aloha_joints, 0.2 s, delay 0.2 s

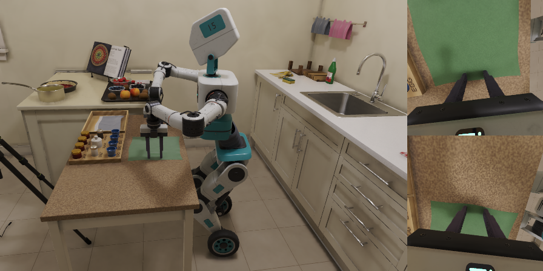R joints 101 3 -102 95 -80 78 -6, 380 55 17, 0 0 -100, -100 -10 0, 50. L joints 100 71 -102 126 -89 86 -29, 357 292 17, 0 0 -100, -100 -10 0, 50. Torso joints 255. Base. Camera 179 1539 744, -5 -90 -44, -100 3 4
[1.742, 1.234, -1.777, 2.204, -1.551, 1.500, -0.508, 0.39, 1.762, 0.055, -1.778, 1.649, -1.393, 1.365, -0.110, 0.39, 0.255, 0.000, 0.000, 0.000]

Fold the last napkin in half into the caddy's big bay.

[1.729, 1.234, -1.783, 2.204, -1.566, 1.488, -0.507, 0.39, 1.751, 0.051, -1.786, 1.645, -1.402, 1.357, -0.109, 0.39, 0.255, 0.000, 0.000, 0.000]
